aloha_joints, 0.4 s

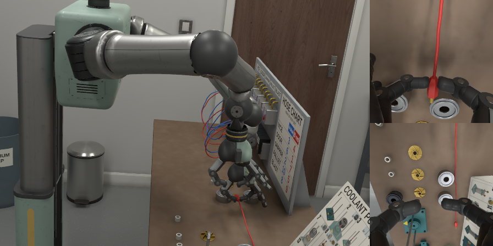R joints 108 40 -121 118 -67 1 162, 470 -206 203, 4 -2 -100, 100 5 4, 26, tips 0 -23 129, 23 103 129, 0 21 130, -23 100 131. L joints 75 6 -106 69 -68 -11 161, 541 14 36, 4 2 -100, -99 -12 -4, 8, tips 0 16 128, 23 -85 142, 0 -9 128, -23 -84 142. Torso joints 887. Base. Camera 247 -1399 818, 6 94 -34, 100 -3 9
[1.308, 0.104, -1.843, 1.203, -1.195, -0.189, 2.804, 0.06, 0.000, 0.016, 0.128, 0.023, -0.085, 0.142, 0.000, -0.009, 0.128, -0.023, -0.084, 0.142, 1.881, 0.697, -2.104, 2.052, -1.176, 0.009, 2.824, 0.21, 0.000, -0.023, 0.129, 0.023, 0.103, 0.129, 0.000, 0.021, 0.130, -0.023, 0.100, 0.131, 0.887, 0.000, 0.000, 0.000]

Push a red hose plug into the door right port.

[1.422, 0.327, -1.819, 1.465, -1.262, -0.155, 2.835, 0.00, 0.000, -0.001, 0.117, 0.023, -0.080, 0.145, 0.000, 0.012, 0.115, -0.023, -0.078, 0.145, 1.871, 0.689, -2.106, 2.040, -1.170, 0.005, 2.821, 0.21, 0.000, -0.024, 0.128, 0.023, 0.103, 0.129, 0.000, 0.021, 0.130, -0.023, 0.104, 0.128, 0.888, 0.000, 0.000, 0.000]
